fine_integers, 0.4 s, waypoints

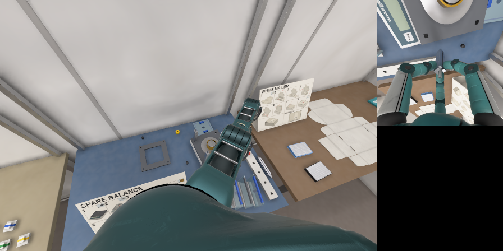R 424 -416 160, 14 -14 -98, 78 -59 20, 17, tips 0 -17 151, 14 8 150, -14 8 151. Base. Camera 100 -23 875, 56 -18 -81, -30 -95 0
42448,-41622,15993,26405,13092,934,1650,0,-1692,15071,1401,809,15029,-1433,828,15070,0,0,0

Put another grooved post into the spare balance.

44466,-40638,18660,22698,19750,247,177,0,-719,14586,98,307,14431,51,-63,14181,-13,0,-5
